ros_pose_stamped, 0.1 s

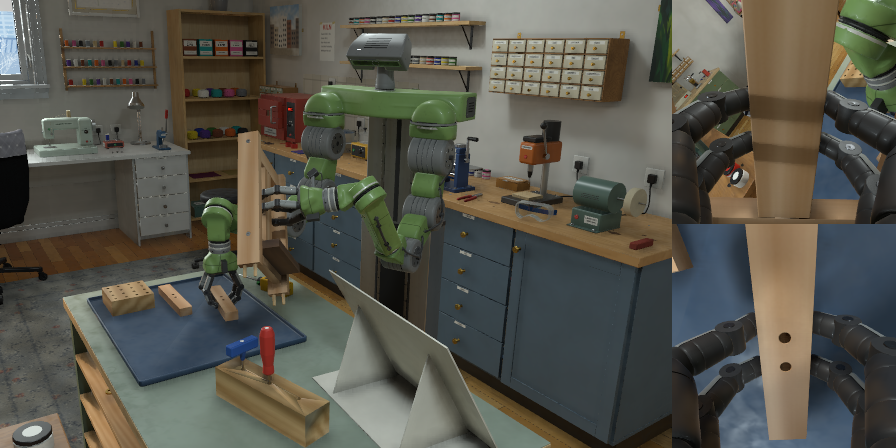R 575 -182 57, -1 0 -100, -87 50 1, 28, tips 19 -21 144, 18 23 146, -18 23 145, -18 -21 145. L 608 19 365, 48 -86 -18, -73 -27 -63, 42, tips 18 31 143, 18 -27 144, -18 -27 144, -18 31 145. Base. Camera 1688 1002 747, -78 -56 -28, -58 81 2
right_pose: {position: {x: 0.5750, y: -0.1819, z: 0.0565}, orientation: {x: 0.500, y: -0.866, z: -0.004, w: 0.004}}
right_gripper: {position: 0.0282}
right_thumb: {thumb_x: 0.0188, thumb_y: -0.0213, thumb_z: 0.1443}
right_index: {index_x: 0.0184, index_y: 0.0229, index_z: 0.1455}
right_middle: {middle_x: -0.0184, middle_y: 0.0230, middle_z: 0.1452}
right_ring: {ring_x: -0.0184, ring_y: -0.0213, ring_z: 0.1448}
left_pose: {position: {x: 0.6079, y: 0.0190, z: 0.3652}, orientation: {x: 0.487, y: -0.593, z: 0.630, w: 0.117}}
left_gripper: {position: 0.0423}
left_thumb: {thumb_x: 0.0179, thumb_y: 0.0309, thumb_z: 0.1434}
left_index: {index_x: 0.0184, index_y: -0.0275, index_z: 0.1439}
left_middle: {middle_x: -0.0184, middle_y: -0.0272, middle_z: 0.1442}
left_ring: {ring_x: -0.0184, ring_y: 0.0312, ring_z: 0.1447}
base: {forward: 0.0000, left: 0.0000, turn_left: 0.000}

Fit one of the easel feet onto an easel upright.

right_pose: {position: {x: 0.5788, y: -0.1669, z: 0.0553}, orientation: {x: 0.492, y: -0.870, z: -0.006, w: 0.000}}
right_gripper: {position: 0.0133}
right_thumb: {thumb_x: 0.0185, thumb_y: 0.0220, thumb_z: 0.1150}
right_index: {index_x: 0.0184, index_y: -0.0362, index_z: 0.0942}
right_middle: {middle_x: -0.0184, middle_y: -0.0347, middle_z: 0.0960}
right_ring: {ring_x: -0.0184, ring_y: 0.0360, ring_z: 0.0963}
left_pose: {position: {x: 0.6068, y: 0.0191, z: 0.3676}, orientation: {x: 0.486, y: -0.595, z: 0.630, w: 0.115}}
left_gripper: {position: 0.0276}
left_thumb: {thumb_x: 0.0183, thumb_y: -0.0173, thumb_z: 0.1165}
left_index: {index_x: 0.0194, index_y: 0.0313, index_z: 0.1019}
left_middle: {middle_x: -0.0174, middle_y: 0.0311, middle_z: 0.1012}
left_ring: {ring_x: -0.0174, ring_y: -0.0315, ring_z: 0.1008}
